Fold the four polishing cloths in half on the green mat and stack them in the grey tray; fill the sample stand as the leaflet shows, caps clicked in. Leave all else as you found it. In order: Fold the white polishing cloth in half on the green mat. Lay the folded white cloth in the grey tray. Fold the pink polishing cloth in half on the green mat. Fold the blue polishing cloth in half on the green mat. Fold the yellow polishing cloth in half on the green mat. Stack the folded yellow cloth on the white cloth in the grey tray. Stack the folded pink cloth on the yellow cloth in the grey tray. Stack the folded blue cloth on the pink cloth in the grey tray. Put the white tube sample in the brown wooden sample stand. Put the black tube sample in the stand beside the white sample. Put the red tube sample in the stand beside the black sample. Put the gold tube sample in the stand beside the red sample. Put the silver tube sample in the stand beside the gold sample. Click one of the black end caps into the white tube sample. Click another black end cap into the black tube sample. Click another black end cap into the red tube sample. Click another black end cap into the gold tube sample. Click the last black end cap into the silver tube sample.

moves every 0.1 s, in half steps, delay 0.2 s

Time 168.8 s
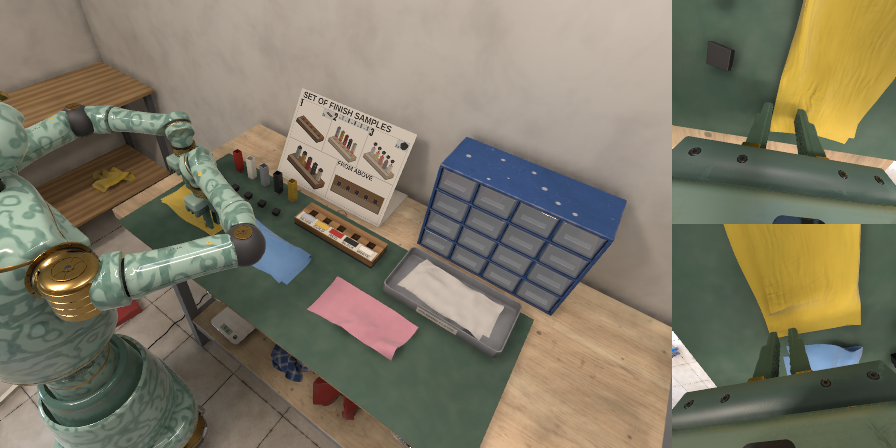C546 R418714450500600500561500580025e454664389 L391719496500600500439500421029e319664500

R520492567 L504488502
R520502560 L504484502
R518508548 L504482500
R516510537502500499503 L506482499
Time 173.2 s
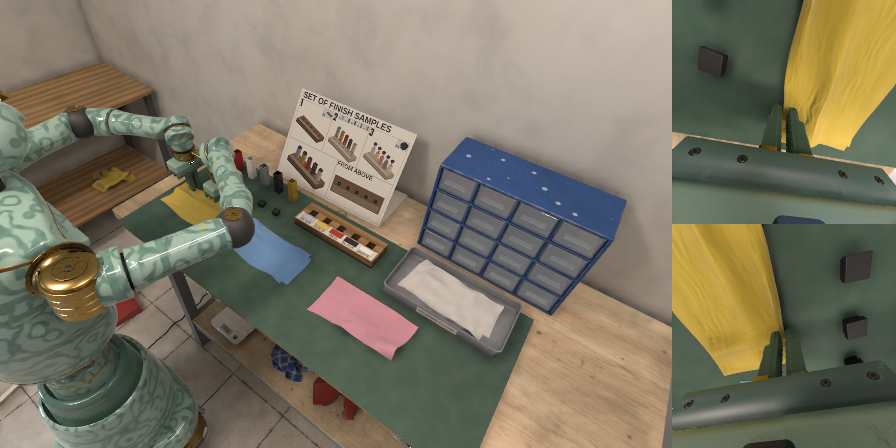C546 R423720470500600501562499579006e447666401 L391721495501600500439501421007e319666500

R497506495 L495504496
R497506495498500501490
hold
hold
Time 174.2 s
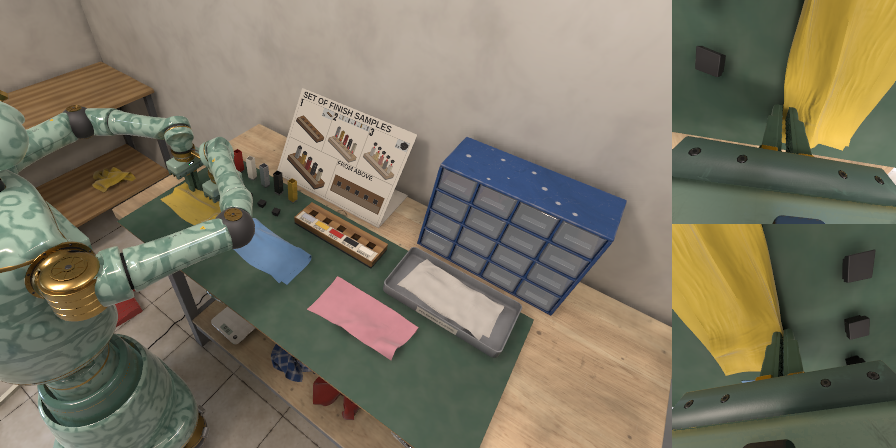C546 R423720469500600501562499579002e447666401 L391721494500600500439500421009e319665500

hold
hold
hold
L498506501
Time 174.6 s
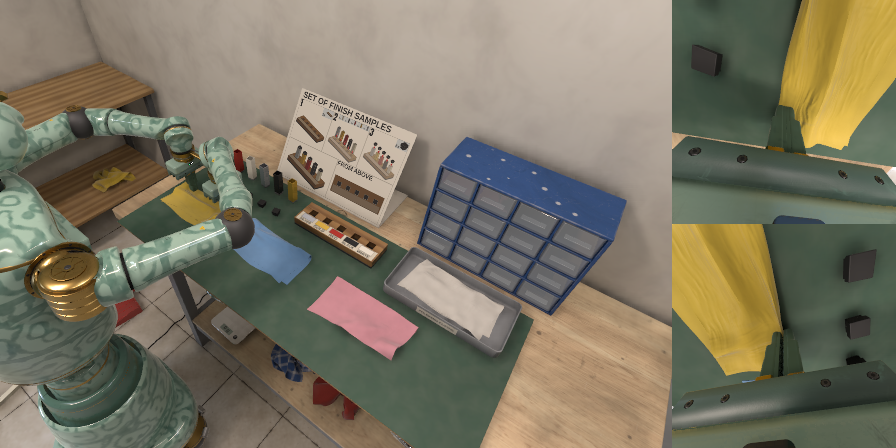C546 R423720469500600501562499579002e447666401 L390721494500600500439500421000e319666500

hold
hold
hold
hold
L498504501
hold
hold
L498506501
hold
hold
hold
hold
L498504501
hold
L500506500
hold
hold
hold
L498504501
hold
hold
L498506501
hold
hold
hold
hold
hold
L498504501
hold
hold
L500506500
hold
hold
hold
L498504501
hold
L498506501
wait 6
L498504501
hold
L500506500
hold
hold
hold
hold
L500494500
L500486500500500500522
L500482500
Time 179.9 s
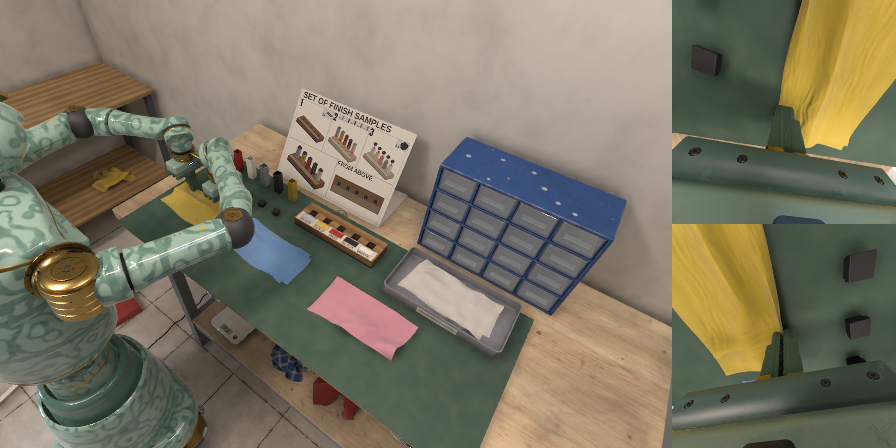C546 R423720469500600501562499579002e447666401 L390721494500600500439500421000e319665500

L499482498500500500531
hold
L499498498
L499510498
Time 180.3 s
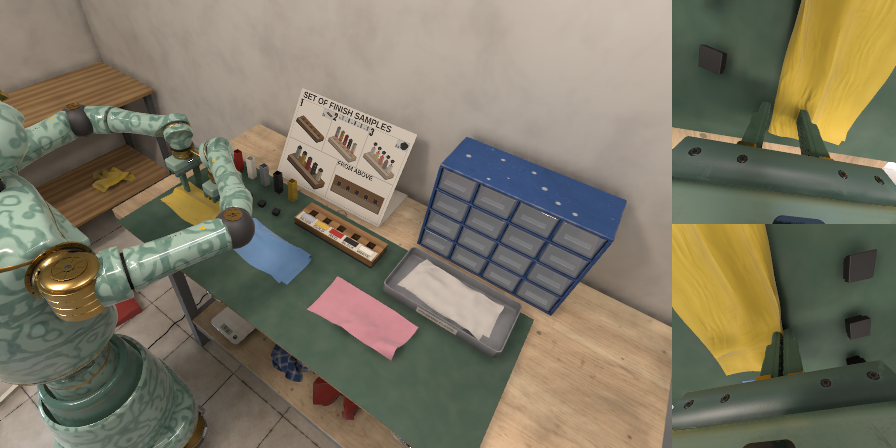C546 R423720469500600501562500579002e448666401 L390718494500600500439500421037e319663500

L499516498
L499512498
L499504498
hold
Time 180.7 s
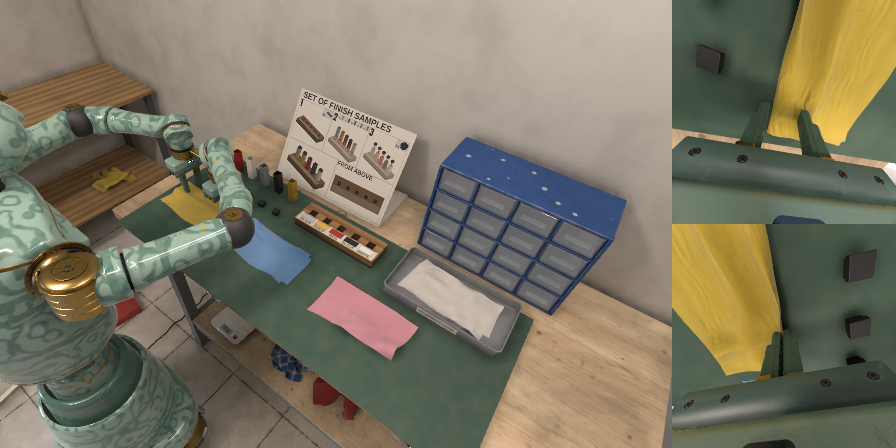C546 R423720469500600501562500579002e448666401 L390720494500600500439500421037e319665500

hold
hold
hold
L498500501
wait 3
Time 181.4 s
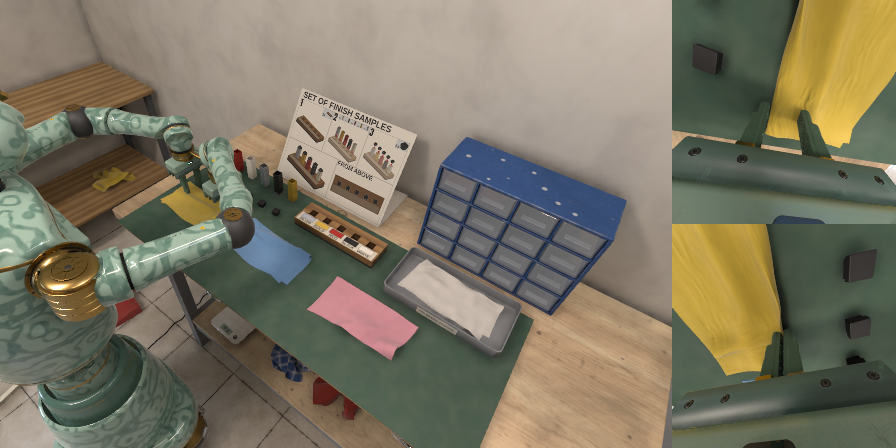C546 R423720469500600501562500579002e447666401 L390721494500600500439500421037e319665500

hold
L500500500
L501504502
L502506503
L504506502
L504506502
L501508502
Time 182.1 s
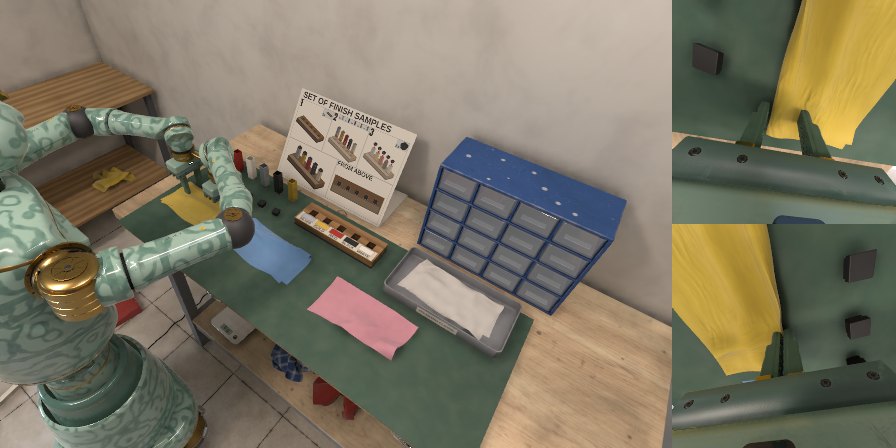C546 R423720469500600501562499579002e447666401 L390721494500600500439500421037e319665500

hold
L501506502500500500495
L500506500
L500506500502500499495
L499506498
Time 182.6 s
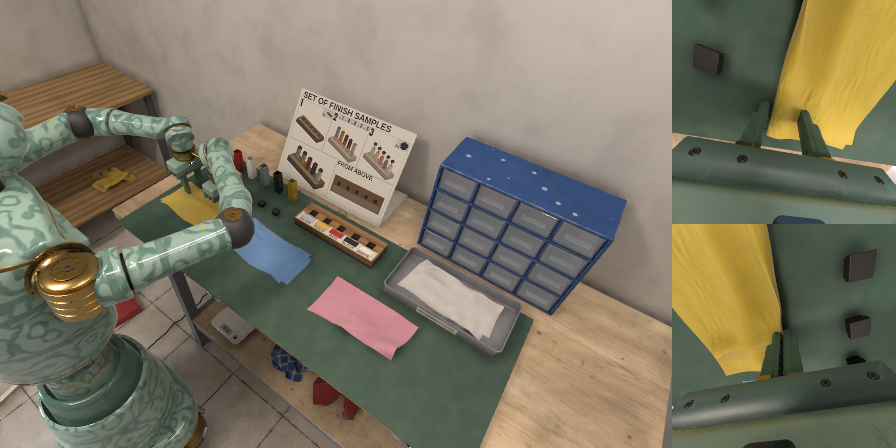C546 R423720469500600501562499579002e447667401 L391721494499600499439499421033e319665500

L499506498502500499495
L496506498
L496506498500500500494
hold
